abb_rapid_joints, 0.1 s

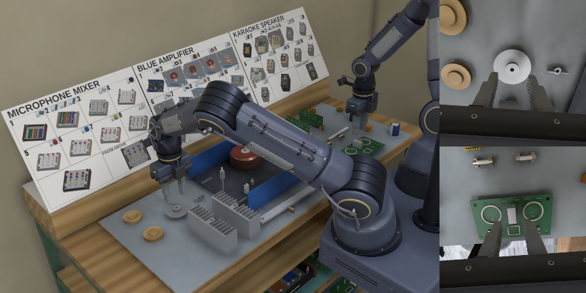R joints 1 20 -14 121 -25 37 7, 367 -290 937, 0 0 -100, -1 -100 0, 31. L joints 25 46 19 76 -39 61 8, 552 343 921, 0 0 -100, -1 -100 0, 42. Torso joints 563. Base. Camera -377 949 1730, 65 -55 -51, -67 -74 -6
T_ROB_R: MoveAbsJ [0.6,20.5,-13.9,121.1,-25.1,36.6,6.9], vmax, fine, tool0;
T_ROB_R: g_MoveTo 30.7;
T_ROB_L: MoveAbsJ [25.4,46.1,19.4,76.5,-39.4,60.8,7.8], vmax, fine, tool0;
T_ROB_L: g_MoveTo 41.7;
Set_torso [562.8];
Set_base [0.0,0.0,0.0];

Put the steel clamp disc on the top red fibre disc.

T_ROB_L: MoveAbsJ [25.6,47.0,19.0,76.6,-39.8,59.7,7.9], vmax, fine, tool0;
Set_base [0.2,-0.1,0.0];
